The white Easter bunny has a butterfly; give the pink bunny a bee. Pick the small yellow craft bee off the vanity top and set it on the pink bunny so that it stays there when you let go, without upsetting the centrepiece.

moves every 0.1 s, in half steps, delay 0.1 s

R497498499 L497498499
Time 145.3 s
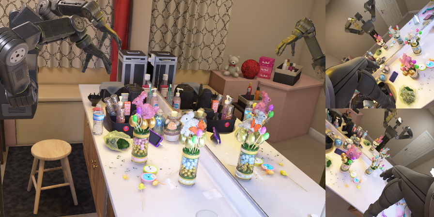C521 R444604596500600500595500531081t513490603i518589604m503590605r489590602l476588586e387570522 L446598684500600500405500470081t513510603i518411604m503411605r489410602l476412586e359566717

Rm500499500
Ri498500500m500484499r500491501l500498501
Ri496500500m500463488r500464495l502480506
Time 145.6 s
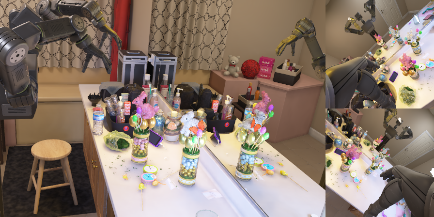C521 R444604596500600500595500531081t513490603i518589604m503589605r489590602l476588586e387570522 L446598684500600500405500470081t513510603i518411604m503410605r489410602l476412586e359566717

Ri496500500m501453468r502446473l505455497
Ri497500500m502464463r502456456l506448473 L496500502
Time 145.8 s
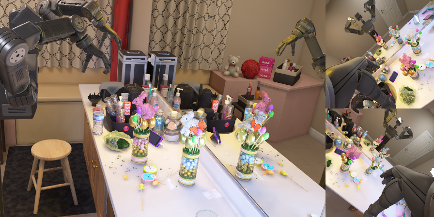C521 R444604596500600500595500531073t513490603i515589604m503562599r489566601l477576590e387570522 L446598684500600500405500470081t513510603i518411604m503410605r489410602l476412586e359566717

Rm501484473l503467461
Rm501496488l502489470
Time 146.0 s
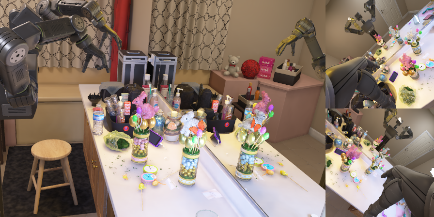C521 R444604596500600500595500531061t513490603i513589604m505538572r491534569l482535574e387570522 L446598684500600500405500470081t513510603i518411604m503410605r489410602l476412586e359566717

R496500502m500499494l500500486
Rm500500496r500501496l501500495
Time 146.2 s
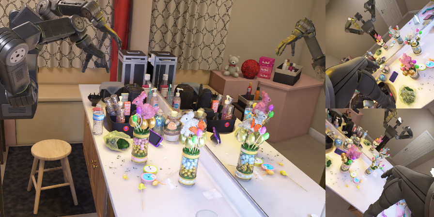C521 R444604596500600500595500531061t513489603i513589604m505537566r491533560l482532554e387570522 L446598684500600500405500470081t513510603i518411604m503410605r489410602l476412586e359566717

R497500499m500500497l500501497 L497498499
R499498498504504500500r500501497l500500499
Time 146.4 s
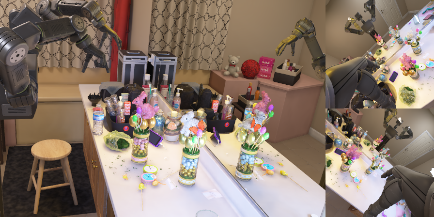C521 R444604597500600500595500531061t513489603i513589604m505537563r491533558l482532551e387570522 L446598684500600500405500470081t513510603i518411604m503410605r489410602l476412586e359566717

R504494494512512503500l500500499
R508492489522520505500e507518481
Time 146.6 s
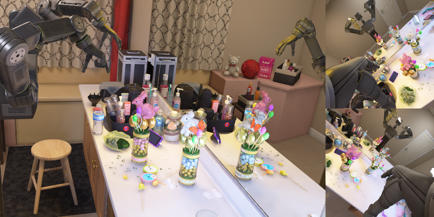C521 R444604596500600501596500530061t513489603i513589604m505537562r491534556l482533550e387570522 L446598684500600500405500470081t513510603i518411604m503411605r489410602l476412586e359566717

R513488485532530507500e510528473
R519486480543540511500e513536465
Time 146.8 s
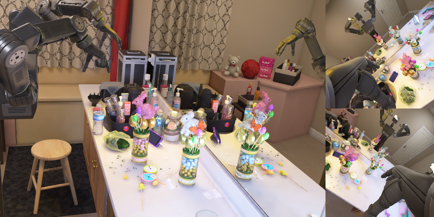C521 R445603596498600508597500524061t513489603i513589604m505537562r491534556l482532550e387571521 L446598684500600500405500470081t513510603i518411604m503411605r489410602l476412586e359566717

R526484475553550515500e514546460
R531482468562558519500e516554455
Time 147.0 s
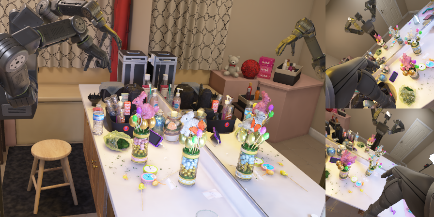C521 R447602595497598521599501512061t513489603i513589604m505537562r491534556l482532550e388574518 L446598684500600500405500470081t513510603i518411604m503410605r489410602l476412586e359566717

R538484462569564525500e522566452
R544486457576570531500e525576451
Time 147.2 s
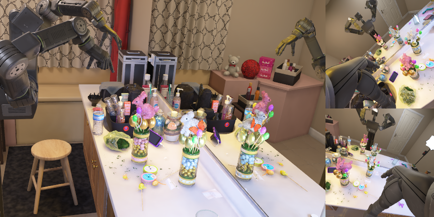C521 R450600592496592539600506496061t513489603i513589604m505537562r491534556l482532550e389578515 L446598684500600500405500470081t513510603i518411604m503410605r489410602l476412586e359566717

R550490452584578538500e528586452
R558496449592582545500e532596454
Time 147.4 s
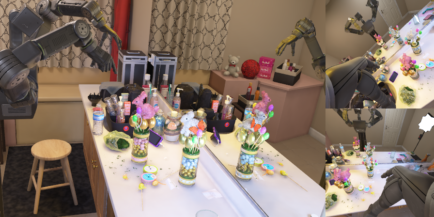C521 R454599590498581559596518479061t513489603i513589604m505537562r491534556l482532550e391584510 L446598684500600500405500470081t513510603i518411604m503411605r489410602l476412586e359566717

R562506444598586553500e533604458
R567516444600588562500e538612464
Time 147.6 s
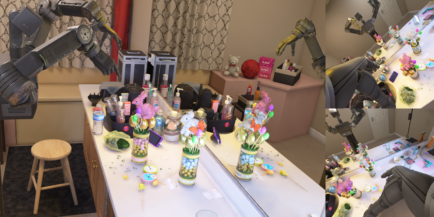C521 R459598586505562578585538464061t513489603i513589604m505537562r491534556l482532550e394592506 L446598684500600500405500470081t513510603i518411604m503410605r489410602l476412586e359566717

R569530445602590571500e545622472
R573546448604590580500e548624484
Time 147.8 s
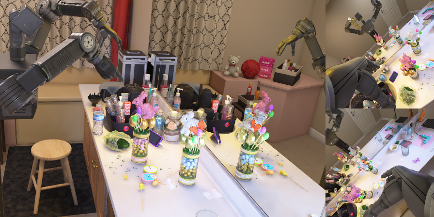C521 R465598581517539591566563460061t513489603i513589604m505537562r491534556l482532550e397601503 L446598683500600500405500470081t513510603i518411604m503411605r489410602l476412586e359566717

R573562457605588588500e551630496
R571576469602584596500e553632504
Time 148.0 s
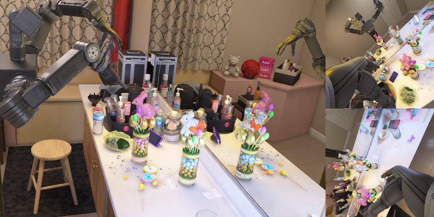C521 R472601577534517592539587470061t513489603i513589604m505537562r491534556l482532550e401612501 L446598683500600500405500470081t513510603i518411604m503410605r489410602l476412586e359566717

R567588482601580603500e554630521
R558598501596574612500e556628534
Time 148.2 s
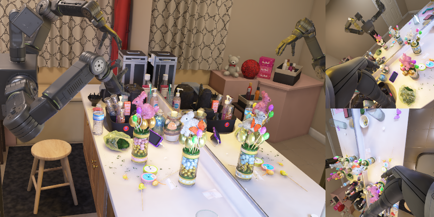C521 R479607574553502585509599493061t513489603i513589604m505537562r491534556l482532550e405624501 L446598683500600500405500470081t513510603i518411604m503411605r489410602l476412586e359566717

R550608521592570616500e554624545
R540610543585562619500e556620558
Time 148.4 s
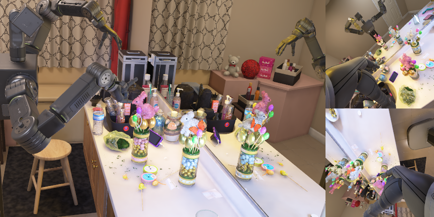C521 R485616573569499572478595522061t513489603i513589604m505537562r491534556l482532550e410635503 L446598683500600500405500470081t513510603i518411604m503410605r489410602l476412586e359566717

R529608562579556622500e555612569
R518602580571550623500e555604580
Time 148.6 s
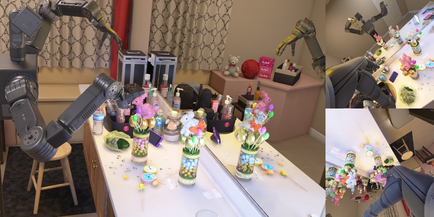C521 R489625576580509560455575549061t513489603i513589604m505537562r491534556l482532550e414645508 L446598683500600500405500470081t513510603i518411604m503411605r489410602l476412586e359566717

R514614600560544622500e551600591
R525668629539540616500e549600605
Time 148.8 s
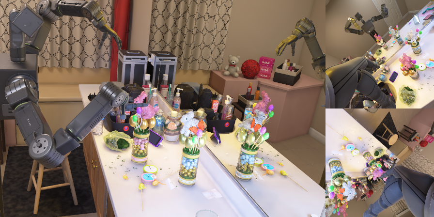C521 R491635582582526552442544569061t513489603i513589604m505537562r491534556l482532550e419654514 L446598683500600500405500470081t513510603i518411604m503411605r489410602l476412586e359566717

R530726649518536609500e541594611
R521762649498534600500e529580604
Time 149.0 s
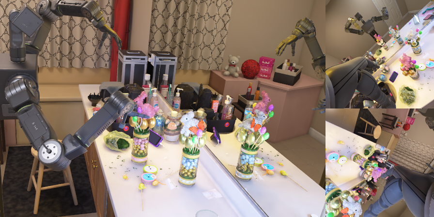C521 R494649593574547547440515579061t513489603i513589604m505537562r491534556l482532550e423662522 L446598683500600500405500470081t513510603i518411604m503411605r489410602l476412586e359566717

R498766633485534591500e517564589
R475750611477532579500e510550577
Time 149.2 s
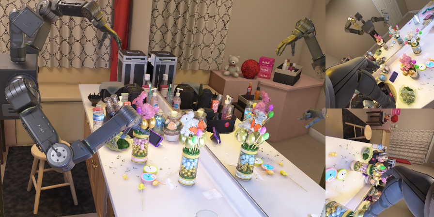C521 R496672605562567541446499584061t513489603i513589604m505537562r491534556l482532550e426670531 L446598684500600500405500470081t513510603i518411604m503410605r489410602l476412586e359566717

R455726592473528566500e505542568
R444698575472524553500e502534561
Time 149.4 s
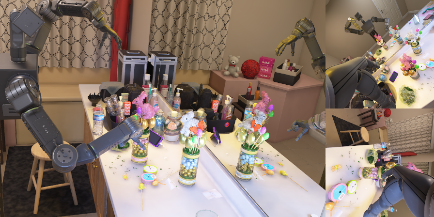C521 R493694614548582531455493589061t513489603i513589604m505537562r491534556l482532550e427674538 L446598684500600500405500470081t513510603i518411604m503410605r489410602l476412586e359566717

R440670561473518541500e500528553
R444640546475514532500e501522544
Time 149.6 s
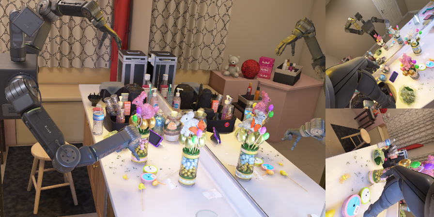C521 R489710620536591522462493592061t513489603i513589604m505537562r491534556l482532550e427677543 L446598684500600500405500470081t513510603i518411604m503410605r489410602l476412586e359566717

R452608534480512523500e501518535
R462576522485508516500
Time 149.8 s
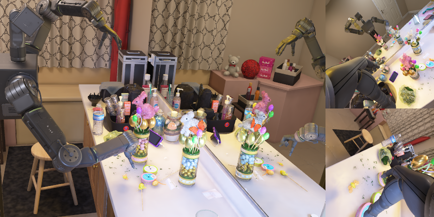C521 R484722624528595514466497594061t513489603i513589604m505537562r491534556l482532550e427679547 L446598684500600500405500470081t513510603i518411604m503410605r489410602l476412586e359566717

R475546512491506509500
R485522505495502504500
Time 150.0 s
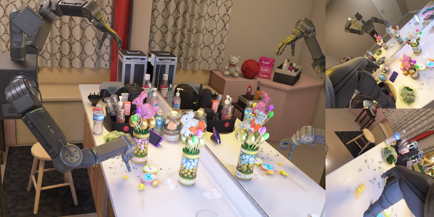C521 R481728626524597509468499595061t513489603i513589604m505537562r491534556l482532550e427681549 L446598684500600500405500470081t513510603i518411604m503410605r489410602l476412586e359566717

hold
hold
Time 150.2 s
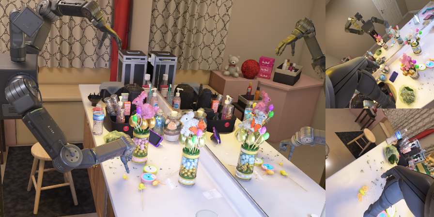C521 R480730626523597508469500595061t513489603i513589604m505537562r491534556l482532550e426681550 L446598684500600500405500470081t513510603i518411604m503410605r489410602l476412586e359566717

hold
hold
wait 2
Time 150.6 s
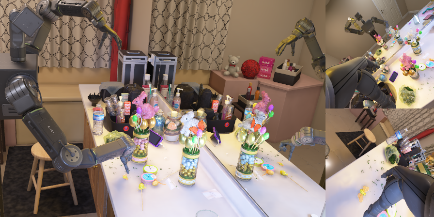C521 R480730626523597508469500595061t513489603i513589604m505537562r491534556l482532550e426682550 L446598684500600500405500470081t513510603i518411604m503410605r489410602l476412586e359566717

R497496499
hold
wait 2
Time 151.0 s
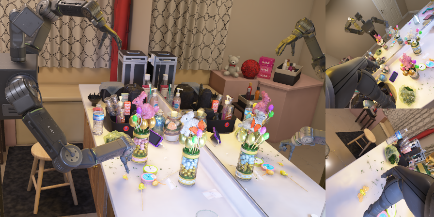C521 R480730626523597508469500595061t513489603i513589604m505537562r491534556l482532550e426681550 L446598684500600500405500470081t513510603i518411604m503410605r489410602l476412586e359566717

R498510501498500501500t500503501i500498501
R498520501t500508501i500492501
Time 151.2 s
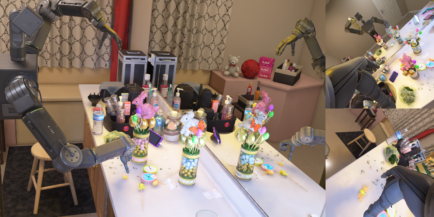C521 R480730626523597508469500595061t513489603i513589604m505537562r491534556l482532550e426681550 L446598684500600500405500470081t513510603i518411604m503410605r489410602l476412586e359566717

R500528500t500510498i500489497
R500530500t500511492i500488491
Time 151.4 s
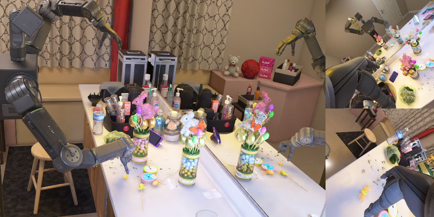C521 R480732626523597507469500595053t513495604i513583606m505537562r491534556l482532550e426682551 L446598684500600500405500470081t513510603i518411604m503411605r489410602l476412586e359566717

R501530502t500511487i500492488
R499528503t500509491i499495492
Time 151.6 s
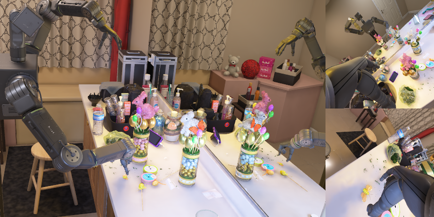C521 R480735626523597507469500595040t513502600i513574600m505537562r491534556l482532550e426682552 L446598684500600500405500470081t513510603i518411604m503410605r489410602l476412586e359566717

R499528503t500509499i500492499m500500499r500500499
R501526502t500500499i500499498m501500500r501500500
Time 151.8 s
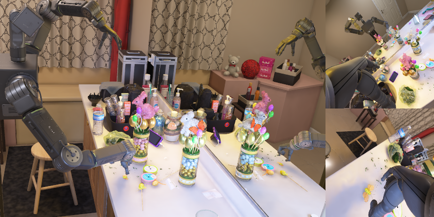C521 R480737626523597507469500595033t513508593i512571595m505537562r491534556l482532550e426683553 L446598684500600500405500470081t513510603i518411604m503411605r489410602l476412586e359566717

R500524500t500503498i501498499m500499500r501500500
R500522500t501512497i502489497m500500498r500500498l500501499
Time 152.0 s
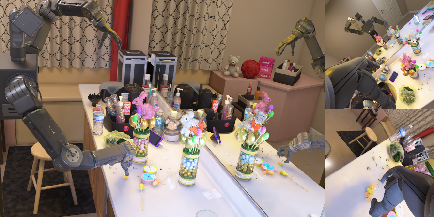C521 R480739627523597507469500595030t513510594i513568595m505537562r492534555l482532550e426683554 L446598684500600500405500470081t513510603i518411604m503411605r489410602l476412586e359566717

R497520499t500498499i500501498m499500500r499500500l501500500
R497518499t500499499i500501499
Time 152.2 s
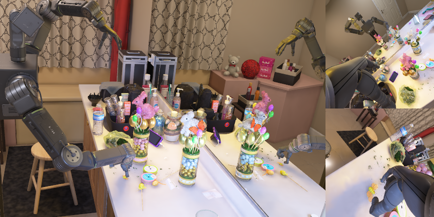C521 R480741627523597507468500595022t513516593i514563594m505536561r492534554l482533549e426684555 L446598684500600500405500470081t513510603i518411604m503410605r489410602l476412586e359566717

R497516499t499493498i499507498r500500501l500500501
R498514501m500500501
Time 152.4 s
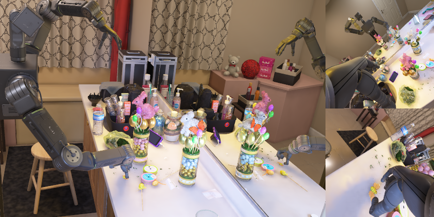C521 R480743627523597507469500595028t513512592i513567593m505537562r491534555l482533550e425684555 L446598684500600500405500470081t513510603i518411604m503411605r489410602l476412586e359566717

R498514501
R498512501
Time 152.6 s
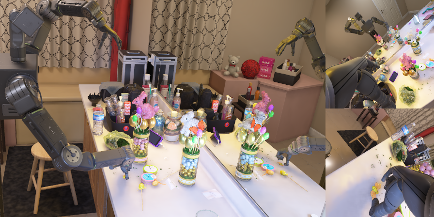C521 R480744627523597507469501595031t513510591i513569591m505537562r492534555l482533550e425685556 L446598684500600500405500470081t513510603i518411604m503410605r489410602l476412586e359566717

R498510501
R497508499
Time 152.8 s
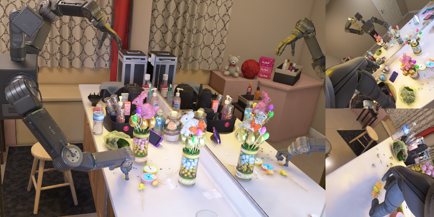C521 R480746627523597507469500595031t513509591i513569591m505536563r492534555l482533550e425685556 L446598684500600500405500470081t513510603i518411604m503410605r489410602l476412586e359566717

hold
hold
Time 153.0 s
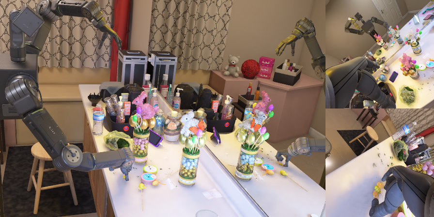C521 R480746627523597507469500595031t513509591i513569591m505536563r492534555l482533550e425685557 L446598684500600500405500470081t513510603i518411604m503411605r489410602l476412586e359566717

hold
R500504500t500502500i500497500
R501508502500502500500t501505500i500495500
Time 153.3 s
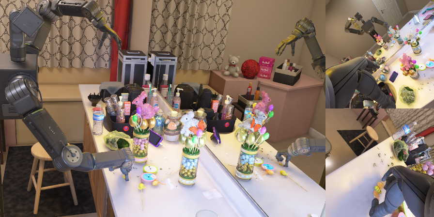C521 R480747627523597507469500595031t513509591i513569591m505536563r492534555l482533550e425685557 L446598684500600500405500470081t513510603i518411604m503410605r489410602l476412586e359566717

hold
Rt501504500i501495500
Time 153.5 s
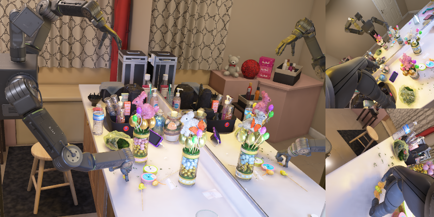C521 R480747627523597507469500595028t513511591i513567591m505536563r492534555l482533550e425685557 L446598684500600500405500470081t513510603i518411604m503410605r489410602l476412586e359566717

Rt499500500i500499500
Rt499502499i500498499m501500499l500500499
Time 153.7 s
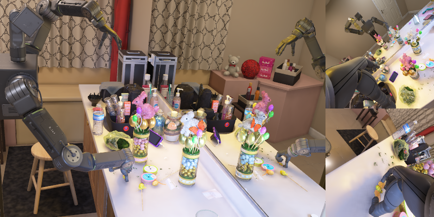C521 R480748627523597507469500595025t514512591i514564591m505536563r492534555l482533550e425685558 L446598684500600500405500470081t513510603i518411604m503410605r489410602l476412586e359566717

Rt499504499i500497499m501500497r500500497l501500498
hold
Rt500505500i501496500m500500497l501500498
Rm500500497r500500498l500500498
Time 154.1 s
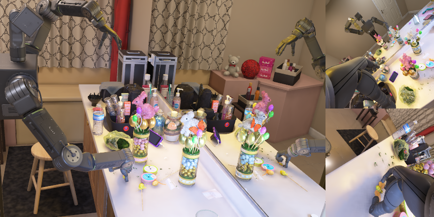C521 R480748627523597507469501595024t514514590i514563591m506537560r492534553l482533549e425685558 L446598684500600500405500470081t513510603i518411604m503410605r489410602l476412586e359566717

Ri500497500r500500498l500500498
Rt499504499i500497499m500500497r500500498l500500498
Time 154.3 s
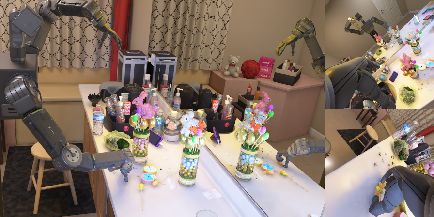C521 R480748627523597507469501595022t514515590i514562591m506537558r492534552l482533547e425685558 L446598684500600500405500470081t513510603i518411604m503410605r489410602l476412586e359566717

Ri500496499r500500498
Rt499505499m500500498l500501498
Rm500501498r500501498
Ri500496500
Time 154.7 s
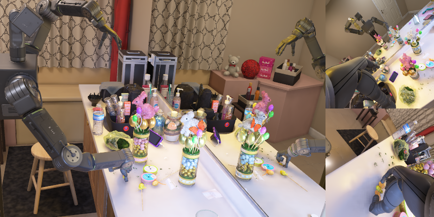C521 R480748627523597507469500595020t514516590i514561591m506537555r492534550l482534545e425685558 L446598684500600500405500470081t513510603i518411604m503410605r489410602l476412586e359566717

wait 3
R500496500
R500490500
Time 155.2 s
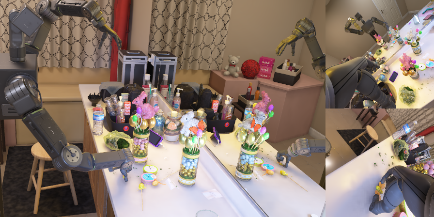C521 R480748627523597507469501595020t515517590i514560591m506538554r492534549l482534544e425685558 L446598684500600500405500470081t513510603i518411604m503410605r489410602l476412586e359566717

R500482500t499505499i500496499r499501499l500501499
R500474500
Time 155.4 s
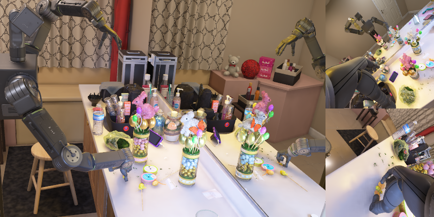C521 R480747627523597507469500595019t514517590i514559591m506538554r492534549l482534544e425685557 L446598684500600500405500470081t513510603i518411604m503411605r489410602l476412586e359566717

R498466501t500503500i500498500m500500501r500501501l500500501
R497462499m500499502r500500502
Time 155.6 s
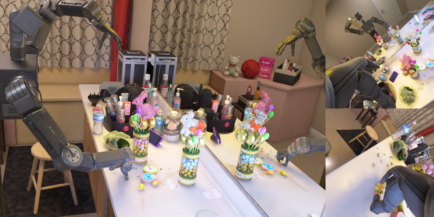C521 R481745627523597507469501595018t513518590i514559591m506538554r491535548l482535544e425685557 L446598684500600500405500470081t513510603i518411604m503411605r489410602l476412586e359566717

R497470499t500502500i500498500m500499503r500499503l501499502
R497482499t501502499i500500499m500499503l501499502
